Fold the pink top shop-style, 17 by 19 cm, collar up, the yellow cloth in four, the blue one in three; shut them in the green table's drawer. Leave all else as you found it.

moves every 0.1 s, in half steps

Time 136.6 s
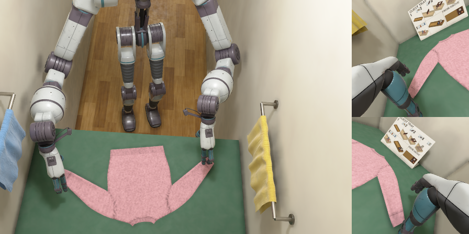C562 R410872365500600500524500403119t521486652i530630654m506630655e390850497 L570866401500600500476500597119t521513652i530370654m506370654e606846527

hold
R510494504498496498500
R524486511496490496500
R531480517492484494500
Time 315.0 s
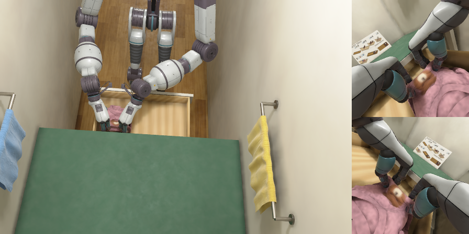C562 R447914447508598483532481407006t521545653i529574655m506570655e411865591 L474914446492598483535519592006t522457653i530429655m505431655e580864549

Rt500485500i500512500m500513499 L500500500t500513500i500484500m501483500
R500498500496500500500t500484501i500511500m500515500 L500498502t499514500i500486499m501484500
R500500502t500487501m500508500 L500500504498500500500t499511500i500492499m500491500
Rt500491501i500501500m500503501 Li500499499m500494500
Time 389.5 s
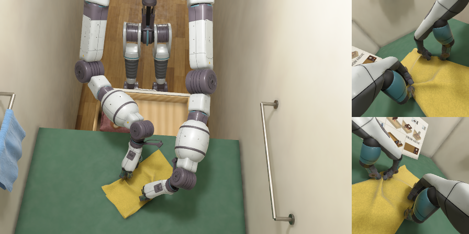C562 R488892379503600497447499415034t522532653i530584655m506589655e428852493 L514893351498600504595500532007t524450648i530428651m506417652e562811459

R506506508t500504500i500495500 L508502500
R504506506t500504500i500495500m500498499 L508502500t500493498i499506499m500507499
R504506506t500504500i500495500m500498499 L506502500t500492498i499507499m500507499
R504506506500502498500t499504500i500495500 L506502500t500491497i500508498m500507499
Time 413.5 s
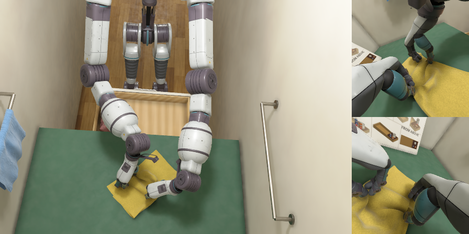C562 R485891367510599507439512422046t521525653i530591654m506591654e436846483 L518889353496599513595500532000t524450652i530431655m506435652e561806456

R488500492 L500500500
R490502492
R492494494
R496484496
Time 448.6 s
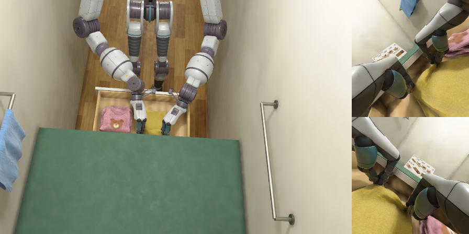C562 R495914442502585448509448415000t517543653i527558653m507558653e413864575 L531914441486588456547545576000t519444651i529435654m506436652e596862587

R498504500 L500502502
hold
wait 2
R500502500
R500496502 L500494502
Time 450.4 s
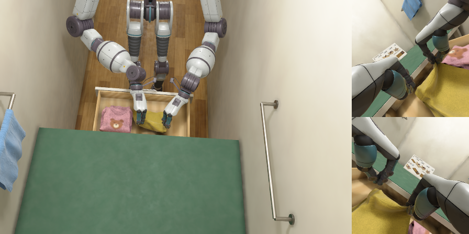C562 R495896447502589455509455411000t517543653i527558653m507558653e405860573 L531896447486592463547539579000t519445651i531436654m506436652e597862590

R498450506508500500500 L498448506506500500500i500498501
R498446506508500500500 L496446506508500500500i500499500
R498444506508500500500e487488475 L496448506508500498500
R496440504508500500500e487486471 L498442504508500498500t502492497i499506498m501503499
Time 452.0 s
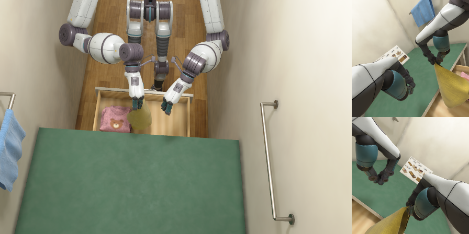C562 R490840439503597475509475404000t517543653i527558653m507558653e403845540 L526840438487598483547521586000t520445650i531436654m506436653e595850552

R491460424504500500500 L491460426504500500500t502496498i500504498m500501500
R491474424 L491472424t501503501i500499500m500498501
R491480426 L493482424t500505501i500498501m500498501
R493490430 L493490430
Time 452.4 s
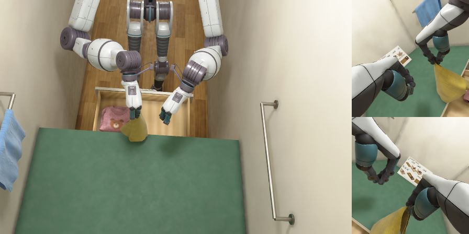C562 R489834422502597478509478403000t517543653i527558653m507558653e408839528 L524833421487598486547519586000t520448651i532434654m506434654e590842537

R495496432e511478466 L493496432
R495500434e511478468 L495498434t502492498i499506498m500502499
R497500434e515480471 L495500434t503482493i498513494m500506497
R497498436 L497500436t503478491i498515493m500507496
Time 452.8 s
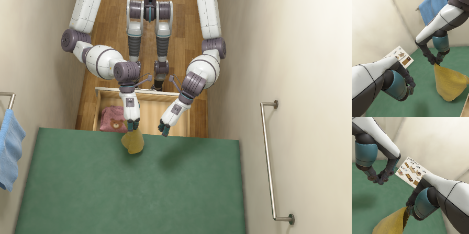C562 R487833407503597478509478403000t517543653i527558653m507558653e411834521 L523833406487598486547519586000t520446650i531436654m506435653e585835527

R496500440 L496500440t502487495i499509496m500504498
R496502442 L496500442t502495499i499504499m500501500
R498500446 L496500446t501503501i499499501m500498501
R498500450 L496500450t500505501i500498501m500498501e501462468
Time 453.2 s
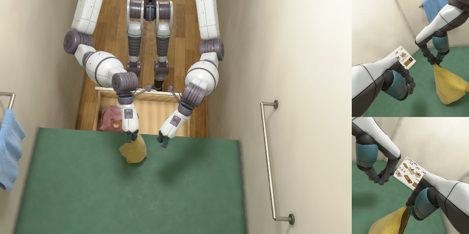C562 R487833394503597478509478403000t517543653i527558653m507558653e416829515 L522832393487598486547519586000t520446650i531435655m505435653e580829519

R498500452 L498502452i500499500e509458470
R500500456 L502500456e499466474
R500502460 L500502460t502492498i499506498m501502499e493472476
R497508464 L499506464t503482494i499512495m501505497e505470478
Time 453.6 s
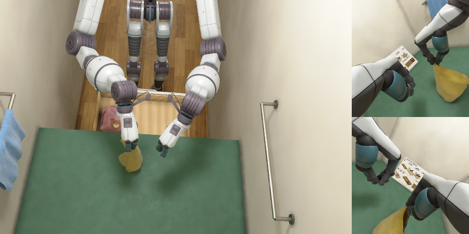C562 R487833385503597478509477403000t517543653i527558653m507558653e420825510 L522833384487598486547519586000t520449651i531435655m506434654e580820513

R497506464 L499506464t504478492i499515494m501507497e507470480
R499504466496500500500 L499506466496500500500t502487495i499509496m500504498e497476484
R501510470 L499510470t501495498i498504498m500501499
R501510472496500500500 L499510474496500500500t500503500i498499500m500499500
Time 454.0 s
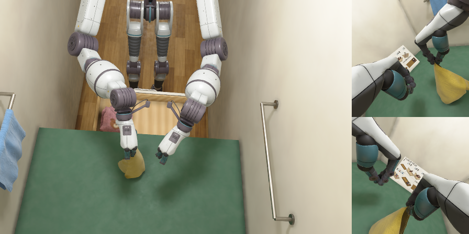C562 R486835378503597476509476403000t517543653i527558653m507558653e423823508 L522834377487598484547520586000t520445650i533436654m506436653e580815509

R499508474 L499508474t500505501i499498501m500498501
R497510476 L499510474
R499508476496500500500 L499510474496500500500
R501506480 L499508482t501497499i499503498m500501499
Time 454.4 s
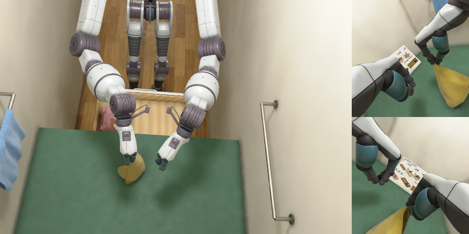C562 R486837371503597474509474404000t517543653i527558653m507558653e425821506 L522836370487598482548522585000t520450651i531434655m506434654e576812506

R500506492 Lt502486496i499510496m500504498
Lt503478491i499515493m500507496
Lt503482493i499512495m500506498
Lt502491497i499507497m500503499
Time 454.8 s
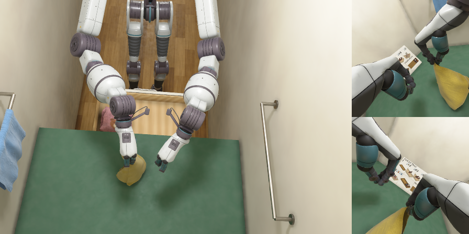C562 R486837370503596474509474404000t517543653i527558653m507558653e426821506 L522837369487597482547522585000t520445650i532436654m506436653e576811506

Lt501499500i498501500m500500501
L500502498t500505501i499498501m500498501
R500502496 L500502496
L500502496
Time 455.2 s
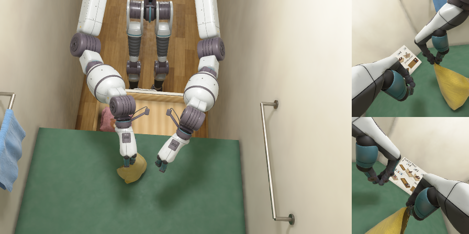C562 R486838370503596474509474404000t517543653i527558653m507558653e426821506 L522837369487597482547522585000t520448651i531434655m506435654e576811506

Lt501499500i500501500
Lt502488496i499508497m500503498
Lt503479492i499514493m501507496
Li499513494m501506497
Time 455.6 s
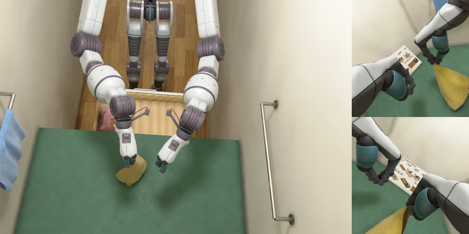C562 R486838370503596474509474404000t517543653i527558653m507558653e426821505 L522837369487597482547522585000t520446650i531436654m506436653e575811506

Lt502490497i499507497m500502499
Lt501498499i499502499m500500501
Lt500505501i499498501m500498501
hold
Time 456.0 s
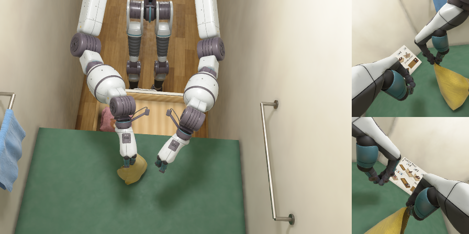C562 R486838370503596474509474404000t517543653i527558653m507558653e426821505 L522837369487597482547522585000t520446650i532435654m506435654e575811506

hold
Lt501498499i500503499m500501499
Lt502487496i499509496m500504498
Lt503478492i499515494m500507497
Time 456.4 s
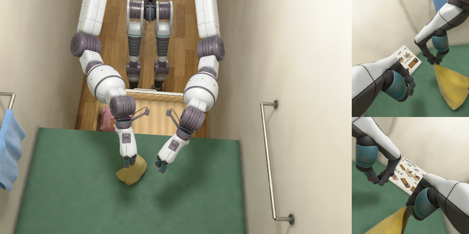C562 R486838370503596474509474404000t517543653i527558653m507558653e426821505 L522837369487597482547522585000t520448650i531436654m506435653e575811506

Lt503483494i499511495m500505498
Lt502492497i499506498m500502499
R500504502 L500504502t501500499i498501499m501500500
R500510502 L500510504t500505501i499497501m500498501
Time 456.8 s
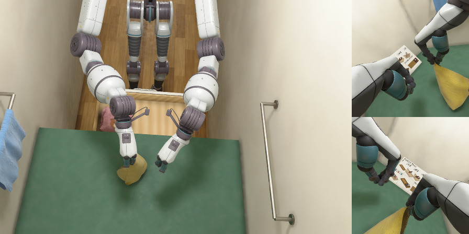C562 R486838370503596474509473404000t517543653i527558653m507558653e426821506 L522838369487597482547522585000t520446650i532436654m506435653e576811506

R500516504498500500500 L500516504
R502516506 L500514504498500500500t500503501
R500514508 L500514506t501497499i500503499m500501499
R500512508498500500500 L502514508498500502500t502486495i499510496m500505498
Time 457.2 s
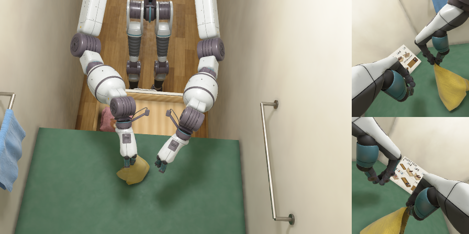C562 R486841371503596473509473404000t517543653i527558653m507558653e425823507 L522841370487597481547523585000t520449651i532434655m506434654e576814507

R502512510 L502514510498500502500t504478491i498515493m501507496
R502514512498500500500 L502514512498500500500t503484494i499511495m501505498
R501512514 L501512514498500500500t502493498i499506498m500502499
R501514518498500500500 L501514518498500500500t501500500i499501500m499499500
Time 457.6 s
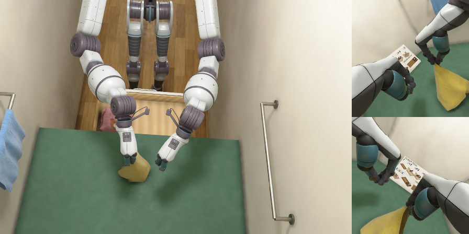C562 R486844373503596471509471405000t517543653i527558653m507558653e424826510 L522843372487597479547525585000t520445650i532437654m506436653e578817510

R501512522 L501514522496500500500t500505501i499497501m499498501
R501514524496500502500e485516517 L501512524
R503512526e483516519 L503514528498500500500
R503516528498500500500 L505514530496500500500t501496499i499503499m501501499
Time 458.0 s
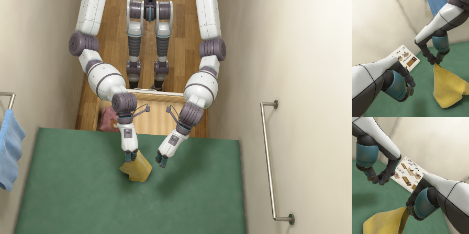C562 R487847379502595469509469405000t517543653i527558653m507558653e421830514 L522846377487596477547527584000t520450651i532434655m505434654e581823515

R505518530498500500500 L505518530t502486496i499510496m501505498
R505518530496500500500 L505520528498500502500t504478491i498515493m501507496
R505520530 L505520528496500502500t500507502i500499501m500501501
R503524528498500500500 L503526530t500506502
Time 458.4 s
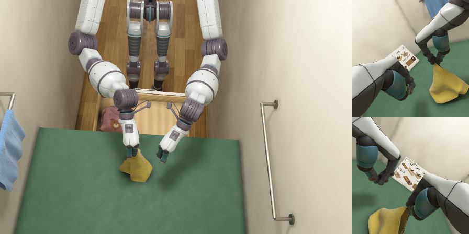C562 R488851385503594467509466406000t517543653i527558653m507558653e419835520 L523851384487596474547529583000t520446650i531436654m506436653e585830522

R503528530496500500500 L503524530496500500500i500498501
R503526530 L505526530496500500500
R505530530496502500500 L505530530496500500500t501500501i499500500
R505528530 L505530530
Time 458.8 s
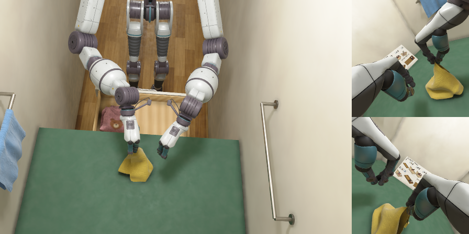C562 R488857391502593464509464407000t517543653i527558653m507558653e418841526 L524856390487595471547532582000t520451652i531434655m506436654e588836529

R507532532496500500500 L505532530498500500500t501499501i499501500
R505532530 L505530530496500500500t501499499i500503499m500501500
R505532530496500502500e491518530 L505532532496500500500t502489496i499510496m500504498
R505530530 L507532532t503479491i499516493m500507496
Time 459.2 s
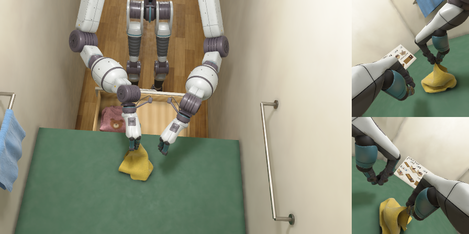C562 R489863398502592461509461408000t517543653i527558653m507558653e416845533 L525863397487594469547534582000t521450652i530436654m506437654e590841537

R505532532498500500500 L505530530496500502500i499514494
R505534532496500500500 L505534530t502489496i499508497m500502499
R505532530 L505534530496500500500t501498499i499503499m500500501
R505530528498500500500 L505530528t500503500i499500500m500498501
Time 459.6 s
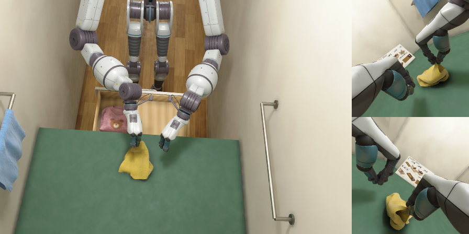C562 R490870404502591459509459409000t517543653i527558653m507558653e415850540 L526869403486593467547536581000t520448651i530436654m506439653e593846544

R505530526496500500500 L505530528498500500500i501500500
R505530526 L505530526498500500500
R505528526498500500500 L503528526i500501500
R505524526498500500500 L503524526498502500500t502490497i499507497m501503499
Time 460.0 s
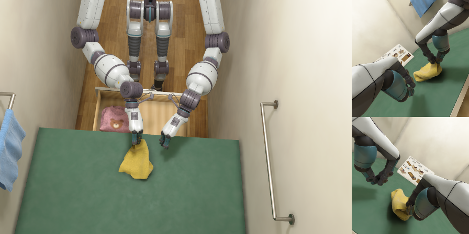C562 R491876411502590457509457410000t517543653i527558653m507558653e416854547 L527876410487593465547537580000t520451651i531436655m506437654e594849551

R503524526498500500500 L503524526498502500500t503481493i499513494m501506497
R503522524 L503522524498500500500t503478491i499514493m501507496
R503518522498500500500e495508520 L503518522t502486495i499509496m500504498
R503516522e493506518 L503516522t501495498i498503499m500501500
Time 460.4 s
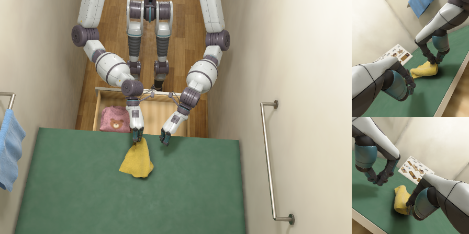C562 R492881415502590456509456411000t517543653i527558653m507558653e415856552 L528880414486592463547539579000t520447651i532438653m506439653e596852557

R503516522 L503516522498500500500t500502501i499498501m499498501
R503514520 L501514522t500504501
R501512518 L501512520i500499500
R501512520 L503512518
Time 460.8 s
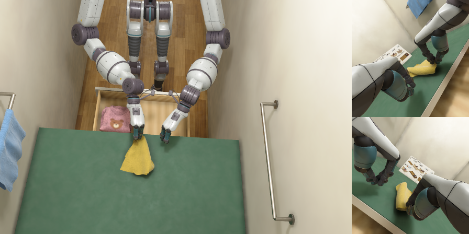C562 R493884420502589455509455411000t517543653i527558653m507558653e414858556 L528884420487592462547539579000t520451652i531436654m505437654e597854562

R501510518498500500500 L501512516t501495498i500503499m500502499
R501510516 L501510516t502485495i499510496m501505498
R501510516 L501508516t503478491i499515493m501507496
R501508514 L501506514t503483493i499511495m501505497
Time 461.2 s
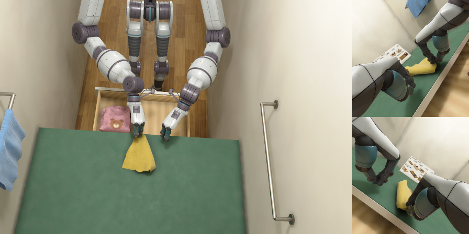C562 R493886424503589454509454411000t517543653i527558653m507558653e414859560 L528886423487592462547539579000t520447650i532438654m506438653e598855565

R501508514 L501508514t501492497i498506498m500502499
R501508514 L503508514t500499500i497500501m500500501
R502506510 L502506510t500504501i498497501m500498501
L500500504498500500500t500504501
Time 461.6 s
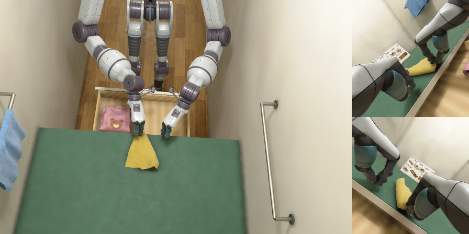C562 R493888427502589454509454411000t517543653i527558653m507558653e414860562 L529887426487592462547539579000t520448651i531437655m506438654e599856568

Li500499500m500499500
hold
Lt502491497i500507497m500503498
Lt503481493i499513494m500506497
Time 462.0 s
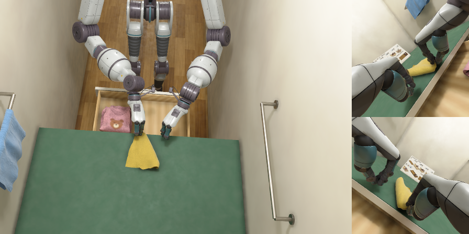C562 R493888427502589454509454411000t517543653i527558653m507558653e414860562 L529887426487591462547540579000t520449651i532437654m506437653e599856568

R500498502 Lt503478491i499515493m501507496
R500496502 L500498502t502487495i498508496m501504498
R500498502 Lt501496499i498503499m500501500
Lt500503501i497497501m499499501
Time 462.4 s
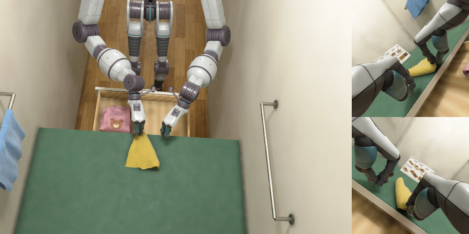C562 R493887427502589454509454411000t517543653i527558653m507558653e414860563 L529887426487591462547540579000t520447650i532437654m506437653e599856569

Lt500504501i499498501
Lt500504501
L502496498502500500500i501499501m500499501
L508478496508502500500t500511502i501490502m500491501
L512460490516502501500t500524502i500481502m500475502
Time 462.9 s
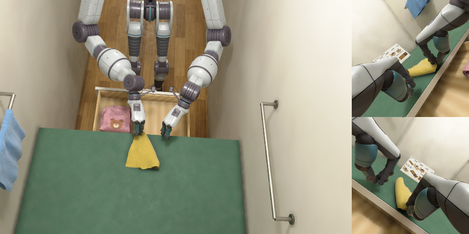C562 R493887427502589455509455411000t517543653i527558653m507558653e414860563 L529885426486592464548538579000t520453652i532433655m505435655e600855567

L515450483520504501500t501530501i500471501m500472500
L515452481522504501500t501523500i499475499
L515448475524504499500i499484498m500486499
L513446469526506499500
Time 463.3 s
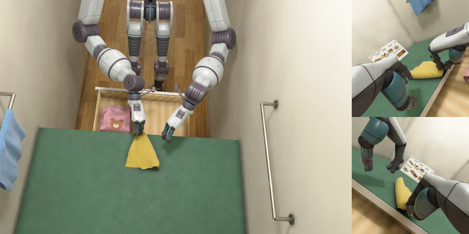C562 R493887427502589455509454411000t517543653i527558653m507558653e414860563 L533875423485597479549525583057t520482653i531403655m505406655e604847555

L510446460524506497500t501501500
L506452454522506495500
L502452444520506495500t501499500i499501500
L500454438518506495500
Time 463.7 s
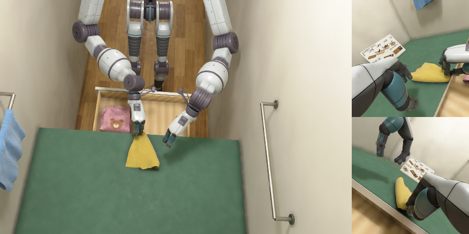C562 R493887427502589454509454411000t517543653i527558653m507558653e414860563 L534864413488599497554510584061t521483653i531401655m505402655e602836537

L497460436516506495500
L493466434514504495500
L491470436512504494500
L490476440510504494500
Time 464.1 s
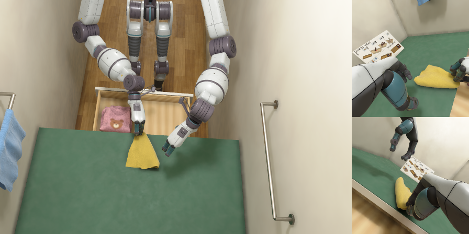C562 R493887427502589454509454411000t517543653i527558653m507558653e414860563 L533856400491599509557498582060t521483653i530402655m505402655e592822519

L490484442508504496500
L490486448508502496500
L493492472
L498496492
